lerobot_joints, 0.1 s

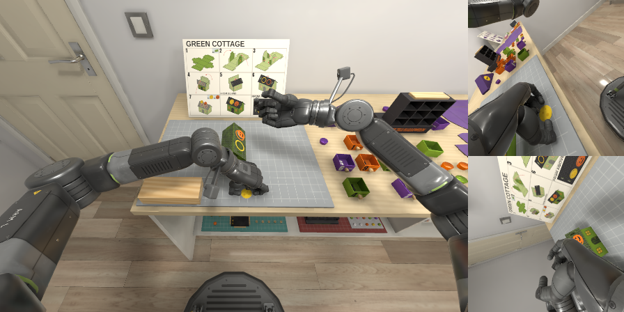R joints 57 48 -46 107 108 -35 107, 516 -58 250, 0 94 34, 64 26 -72, 22, tips 16 21 106, 17 73 108, 7 44 74, -10 40 66, -21 39 60. L joints 70 27 -78 108 79 -62 -14, 374 -41 3, 0 0 -100, 1 100 0, 20, tips 16 -22 106, 17 -72 106, 7 -43 72, -10 -40 64, -21 -40 57. Torso joints 257. Base. Head 0 45. Camera 109 -1 493, 65 0 -76, 0 -100 0
{"right_j1.pos": 56.5, "right_j2.pos": 48.0, "right_j3.pos": -46.0, "right_j4.pos": 106.8, "right_j5.pos": 107.5, "right_j6.pos": -35.2, "right_j7.pos": 106.6, "right_grip.pos": 23, "right_thumb_x.pos": 16.2, "right_thumb_y.pos": 21.0, "right_thumb_z.pos": 106.4, "right_index_x.pos": 16.9, "right_index_y.pos": 73.0, "right_index_z.pos": 107.5, "right_middle_x.pos": 6.5, "right_middle_y.pos": 43.8, "right_middle_z.pos": 73.8, "right_ring_x.pos": -10.0, "right_ring_y.pos": 40.0, "right_ring_z.pos": 65.7, "right_little_x.pos": -21.2, "right_little_y.pos": 39.3, "right_little_z.pos": 59.7, "left_j1.pos": 70.0, "left_j2.pos": 26.9, "left_j3.pos": -77.6, "left_j4.pos": 108.5, "left_j5.pos": 78.5, "left_j6.pos": -61.6, "left_j7.pos": -14.2, "left_grip.pos": 21, "left_thumb_x.pos": 16.3, "left_thumb_y.pos": -22.1, "left_thumb_z.pos": 105.6, "left_index_x.pos": 16.9, "left_index_y.pos": -71.6, "left_index_z.pos": 106.1, "left_middle_x.pos": 6.6, "left_middle_y.pos": -43.5, "left_middle_z.pos": 71.6, "left_ring_x.pos": -10.1, "left_ring_y.pos": -40.4, "left_ring_z.pos": 63.6, "left_little_x.pos": -21.0, "left_little_y.pos": -39.5, "left_little_z.pos": 57.2, "t1.pos": 257.2, "forward.pos": 0.0, "left.pos": 0.0, "turn_left.pos": 0.0, "pan.pos": 0.0, "tilt.pos": 45.1}

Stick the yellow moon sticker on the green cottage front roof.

{"right_j1.pos": 56.5, "right_j2.pos": 48.1, "right_j3.pos": -46.0, "right_j4.pos": 106.9, "right_j5.pos": 107.5, "right_j6.pos": -35.2, "right_j7.pos": 106.6, "right_grip.pos": 23, "right_thumb_x.pos": 16.2, "right_thumb_y.pos": 21.3, "right_thumb_z.pos": 105.9, "right_index_x.pos": 16.9, "right_index_y.pos": 72.7, "right_index_z.pos": 108.4, "right_middle_x.pos": 6.5, "right_middle_y.pos": 43.5, "right_middle_z.pos": 73.5, "right_ring_x.pos": -10.0, "right_ring_y.pos": 39.9, "right_ring_z.pos": 65.7, "right_little_x.pos": -20.8, "right_little_y.pos": 39.3, "right_little_z.pos": 59.7, "left_j1.pos": 70.7, "left_j2.pos": 26.9, "left_j3.pos": -77.2, "left_j4.pos": 108.9, "left_j5.pos": 79.0, "left_j6.pos": -62.2, "left_j7.pos": -13.7, "left_grip.pos": 17, "left_thumb_x.pos": 17.0, "left_thumb_y.pos": -24.4, "left_thumb_z.pos": 105.4, "left_index_x.pos": 17.2, "left_index_y.pos": -69.1, "left_index_z.pos": 105.9, "left_middle_x.pos": 6.6, "left_middle_y.pos": -43.5, "left_middle_z.pos": 68.7, "left_ring_x.pos": -10.0, "left_ring_y.pos": -40.4, "left_ring_z.pos": 60.7, "left_little_x.pos": -20.8, "left_little_y.pos": -39.7, "left_little_z.pos": 55.3, "t1.pos": 257.2, "forward.pos": 0.0, "left.pos": 0.1, "turn_left.pos": 0.0, "pan.pos": 0.1, "tilt.pos": 45.1}
